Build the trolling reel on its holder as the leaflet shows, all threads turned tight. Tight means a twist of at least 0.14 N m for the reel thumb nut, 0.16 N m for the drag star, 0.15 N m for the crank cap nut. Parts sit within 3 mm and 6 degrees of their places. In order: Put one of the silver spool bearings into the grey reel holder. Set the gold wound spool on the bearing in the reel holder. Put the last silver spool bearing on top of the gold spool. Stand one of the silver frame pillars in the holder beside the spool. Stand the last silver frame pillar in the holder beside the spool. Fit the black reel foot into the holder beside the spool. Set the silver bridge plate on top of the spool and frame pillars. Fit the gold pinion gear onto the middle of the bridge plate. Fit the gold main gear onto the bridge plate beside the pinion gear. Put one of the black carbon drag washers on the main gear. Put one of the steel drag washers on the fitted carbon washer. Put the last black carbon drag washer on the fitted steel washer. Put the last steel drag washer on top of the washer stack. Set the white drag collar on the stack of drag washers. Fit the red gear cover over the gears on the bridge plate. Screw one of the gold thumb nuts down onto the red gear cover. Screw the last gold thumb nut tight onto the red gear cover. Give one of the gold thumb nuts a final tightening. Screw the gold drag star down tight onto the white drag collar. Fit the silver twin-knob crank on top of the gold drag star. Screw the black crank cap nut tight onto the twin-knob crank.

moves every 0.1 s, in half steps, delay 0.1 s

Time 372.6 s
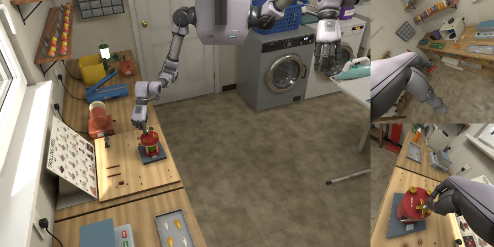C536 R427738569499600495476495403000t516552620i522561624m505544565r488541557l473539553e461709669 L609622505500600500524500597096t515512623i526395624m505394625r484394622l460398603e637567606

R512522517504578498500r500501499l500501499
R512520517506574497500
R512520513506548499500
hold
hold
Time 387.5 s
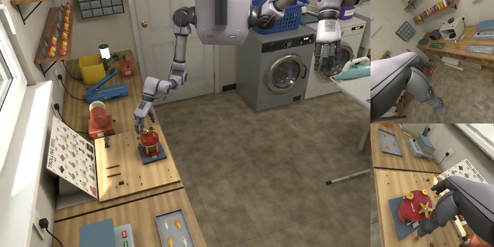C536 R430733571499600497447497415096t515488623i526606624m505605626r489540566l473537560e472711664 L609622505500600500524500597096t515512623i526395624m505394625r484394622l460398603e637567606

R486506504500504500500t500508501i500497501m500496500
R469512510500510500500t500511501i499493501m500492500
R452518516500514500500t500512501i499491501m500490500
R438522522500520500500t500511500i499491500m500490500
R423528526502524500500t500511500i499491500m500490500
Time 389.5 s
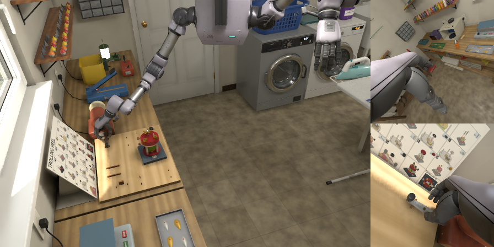C536 R362764593501600500404501472034t515522624i523571626m505572625r489540567l473538560e439697661 L609622505500600500524500597096t515512623i526395624m505394625r484394622l460398603e637567606

hold
hold
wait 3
R502510498
R504522498
R504530498
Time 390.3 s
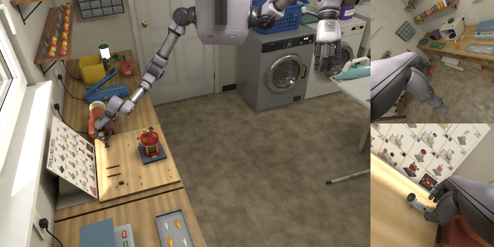C536 R362765593500600500404500472034t515522624i523571625m505572625r489540567l473538560e439697660 L609622505500600500524500597096t515512623i526395624m505394625r484394622l460398603e637567606

R500530498
R500526498
R502518500
R500510502
hold
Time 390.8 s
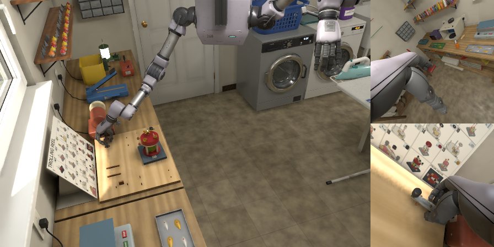C536 R363772592500600500404500471034t515522624i523571625m505572625r489540567l473538560e441697655 L609622505500600500524500597096t515512623i526395624m505394625r484394622l460398603e637567606

hold
R500500500
Rt500502500i500498500m500498500
Rt500505500i499495500m500495500
Ri499495500
Rt500504500i499494500m500495500
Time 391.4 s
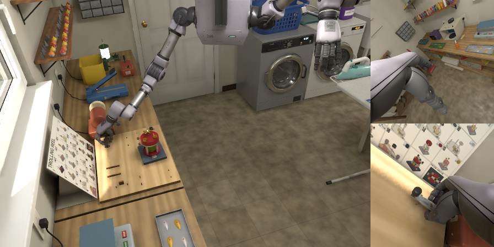C536 R363772593500600500404500472028t515526624i522568626m505568625r489540567l473538560e441697654 L609622505500600500524500597096t515512623i526395624m505394625r484394622l460398603e637567606

Rt500504500i499494500m500495500
Rt500504500i499494500m500495500
Rt500504500i499494500m500495500
Rt500501500i500498500m500499500
Rt501506499i500497499m500499499r500500499l500500499
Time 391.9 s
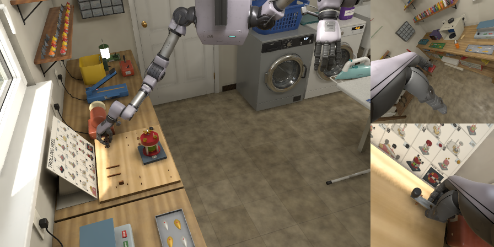C536 R363772593500600500404500472019t515528625i522561626m505562626r489540567l473538560e441697654 L609622505500600500524500597096t515512623i526395624m505394625r484394622l460398603e637567606

Rt501511497i500495498m500497498r500500497l500500497
R500498500t501513496i500494497m500495497
R500488500m500495498r500500497l500500497
R500476498t501512497i499492498m500494498r500500497
R512464497r500500497l500500498
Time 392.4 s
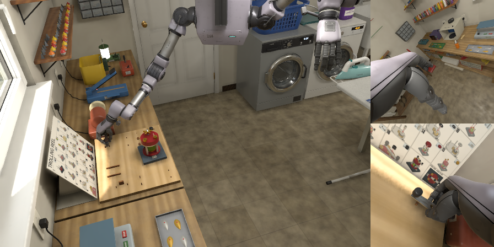C536 R363771593500600500404500472013t515532624i522560625m505561624r489540563l473538556e441697655 L609622505500600500524500597096t515512623i526395624m505394625r484394622l460398603e637567606

R527456491500498500500r500500497l500500498
R548450484500496500500i500497499m500498500r500500497l500500498
R564446478t501504499l500501498
R577446474502496500500i500497499m500498500r500501497l500501498
R583444474t501505499m500498500l500501498
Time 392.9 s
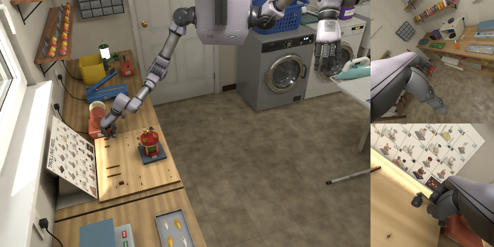C536 R374757589500600500405499470002t515539622i521555624m505556624r489540558l473538553e443700664 L609622505500600500524500597096t515512623i526395624m505394625r484394622l460398603e637567606

R587444471500496498500i500496499
R589446471500496498500m500497499r500501499l500501499
R589448469500494498500t500505498i500495499r500502499
R591450469t500506498l500501499
R591454469500496500500
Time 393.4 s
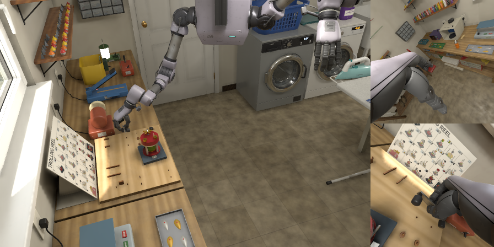C536 R398743581500600499406500466001t515539623i521554625m505555624r488543556l472540551e454706664 L609622505500600500524500597096t515512623i526395624m505394625r484394622l460398603e637567606

R593456467500496500500m500497499
R589462469502496498500
R587468471502494498500t501507498
R576484475i500495498
R560498481500498500500
